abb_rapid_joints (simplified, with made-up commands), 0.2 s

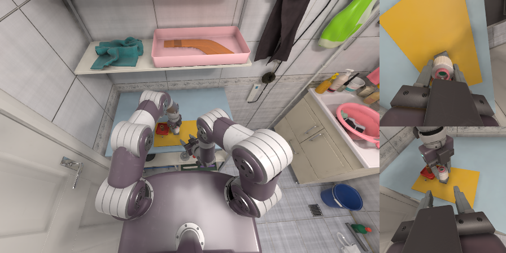R joints -31 23 81 86 0 -69 1, 389 11 964, 73 44 -52, 52 -86 -1, 54. L joints -13 61 27 62 1 30 -110, 513 84 887, 0 -1 -100, -84 54 0, 48. Torso joints 858. Base. Camera 12 -2 1719, 53 -1 -85, -2 -100 0
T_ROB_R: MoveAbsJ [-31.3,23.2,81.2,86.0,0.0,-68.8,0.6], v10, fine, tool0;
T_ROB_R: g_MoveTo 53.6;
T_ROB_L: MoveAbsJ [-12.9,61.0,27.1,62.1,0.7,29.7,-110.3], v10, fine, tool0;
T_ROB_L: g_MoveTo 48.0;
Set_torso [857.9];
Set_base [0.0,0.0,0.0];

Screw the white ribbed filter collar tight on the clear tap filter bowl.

T_ROB_R: MoveAbsJ [-31.3,23.2,81.1,85.9,0.0,-68.8,0.6], v10, fine, tool0;
T_ROB_L: MoveAbsJ [-12.9,61.3,27.0,61.9,0.3,30.0,-125.8], v10, fine, tool0;
T_ROB_L: g_MoveTo 38.1;
Set_base [0.0,-0.1,0.0];
